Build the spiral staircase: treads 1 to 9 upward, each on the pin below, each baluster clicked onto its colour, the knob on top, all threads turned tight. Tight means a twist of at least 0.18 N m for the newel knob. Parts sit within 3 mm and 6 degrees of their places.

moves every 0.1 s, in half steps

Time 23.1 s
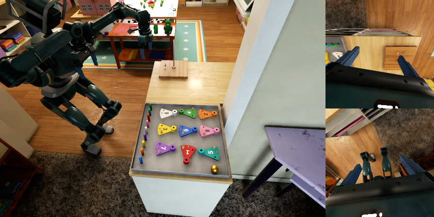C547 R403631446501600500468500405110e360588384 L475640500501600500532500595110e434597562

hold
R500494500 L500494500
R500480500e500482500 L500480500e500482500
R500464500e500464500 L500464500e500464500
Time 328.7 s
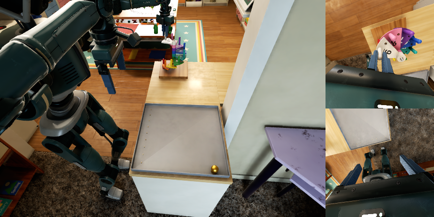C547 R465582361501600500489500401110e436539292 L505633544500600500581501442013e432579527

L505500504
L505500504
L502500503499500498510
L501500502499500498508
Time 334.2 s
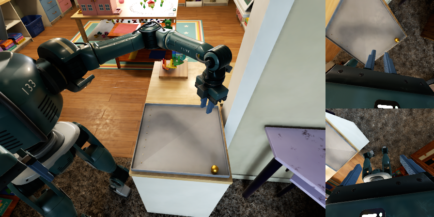C547 R434582269501600500446500416110e377539220 L540621357499600500547500412024e491574413

B508478475
B506485483
B503493491
hold
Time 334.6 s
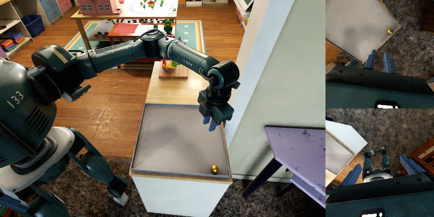C547 R428582258501600500441500419110e369539213 L539621340499600500542501409024e494574400

hold
hold
hold
hold
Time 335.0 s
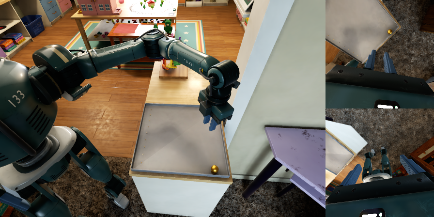C547 R428582259501600499442500419110e369539213 L539621341499600500542500409024e494574400

R500506500 L500506500
R500520500e500518500 L501520502e500518500
R500536500e500536500 L500538500e500536500
R500546500e500546500 L500548500e500546500
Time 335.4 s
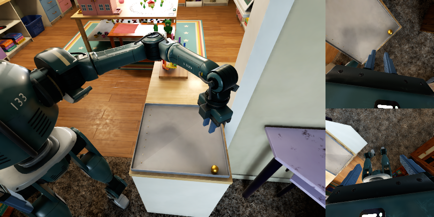C547 R428587259501600499442500419110e369543213 L539625341499600500542500409024e494578400

R500546500e502546499 L500546500e500546500
R500540500e500542500 L500538500e500542500
R500526500e500532503 L500524500e500532500
hold
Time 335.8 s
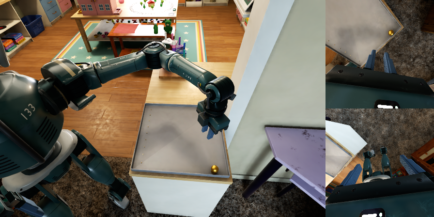C547 R428595259501600499442500419110e369551213 L540634341499600500542500409024e494586400

L500500500
hold
hold
hold
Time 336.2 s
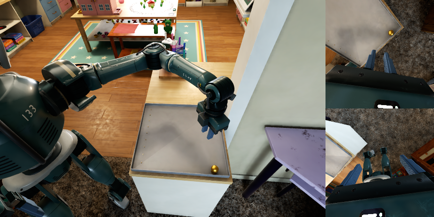C547 R428595259501600499442500419110e369552213 L540634341499600500542500409024e494587400

L503512498500492500503
L508526494500482500509
L516542491500474500500
L519550489500466500505
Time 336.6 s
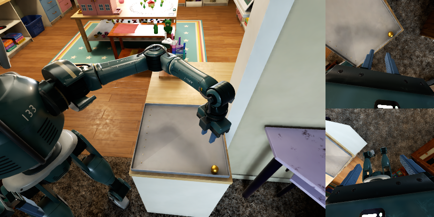C547 R428595259501600499442500419110e369552213 L541639340499600500552500414033e495588398

L519556489502462499500
L519556486502462499506
L519556486500462500500
L519556486499460498505
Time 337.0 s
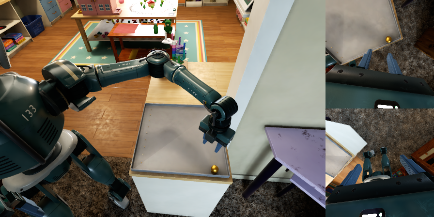C547 R428595259501600499442500419110e369552213 L545651337499600500574501432044e496592393

L519556489499462498500
L518556487500462500506
L519556486502462499500
L518556484502462499505
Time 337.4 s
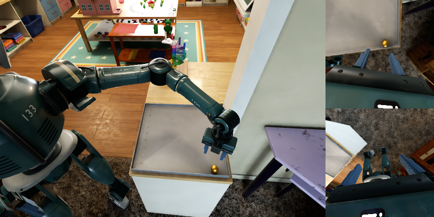C547 R428595259501600499442500419110e369552213 L550663334500600500590500456055e498597387

L518554487500462500500
L518552487500464500503
L516544488500470497500
L512536489500476497500
